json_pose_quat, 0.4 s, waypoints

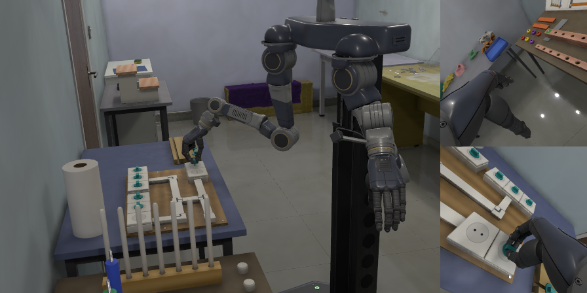R 360 -426 70, 0 0 -100, 97 -23 0, 6, tips 15 36 124, 24 57 125, 6 57 125, -10 43 55, -22 41 51. L 267 539 215, 0 0 -100, -50 -87 0, 96, tips 15 12 123, 21 -106 124, 4 -106 125, -13 -107 122, -28 -104 102. Base. Camera 1021 1361 772, -38 -87 -33, -91 42 -6
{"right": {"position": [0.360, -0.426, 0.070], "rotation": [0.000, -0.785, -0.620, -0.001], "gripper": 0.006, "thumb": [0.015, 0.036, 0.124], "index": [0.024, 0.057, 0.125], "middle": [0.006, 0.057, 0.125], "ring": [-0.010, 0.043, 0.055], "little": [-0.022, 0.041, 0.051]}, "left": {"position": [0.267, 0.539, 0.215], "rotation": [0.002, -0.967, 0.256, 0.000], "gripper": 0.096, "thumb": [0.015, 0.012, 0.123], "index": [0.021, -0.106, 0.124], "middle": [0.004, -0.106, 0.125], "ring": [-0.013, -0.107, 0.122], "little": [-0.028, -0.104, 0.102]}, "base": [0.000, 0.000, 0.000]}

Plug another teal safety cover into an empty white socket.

{"right": {"position": [0.360, -0.425, 0.051], "rotation": [0.000, -0.789, -0.614, -0.001], "gripper": 0.000, "thumb": [0.017, 0.052, 0.119], "index": [0.022, 0.049, 0.122], "middle": [0.006, 0.049, 0.121], "ring": [-0.010, 0.044, 0.055], "little": [-0.021, 0.041, 0.051]}, "left": {"position": [0.268, 0.538, 0.215], "rotation": [0.002, -0.967, 0.257, -0.001]}}
